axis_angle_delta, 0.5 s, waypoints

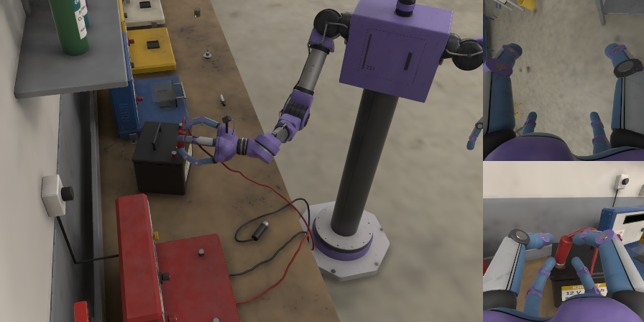R 699 -563 254, 21 -98 -2, -69 -14 -71, 58, tips 0 -39 179, 39 0 179, 0 39 179, -38 0 178. L 475 416 384, 55 20 -81, 10 -98 -17, 195, tips 0 110 179, 110 0 179, 0 -110 179, -110 0 179. Camera 1775 34 1355, -67 -24 -70, -37 93 3

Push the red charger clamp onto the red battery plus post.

right position: -0.3 -2.1 0.2; rotation: -0.91 0.19 0.37 0.2; gripper: 5.9; thumb: 0.0 0.0 0.0; index: 0.3 -0.2 0.2; middle: -0.1 0.1 0.1; ring: 0.0 0.1 0.1
left position: 0.0 0.0 0.0; rotation: 0.73 0.40 0.55 0.1
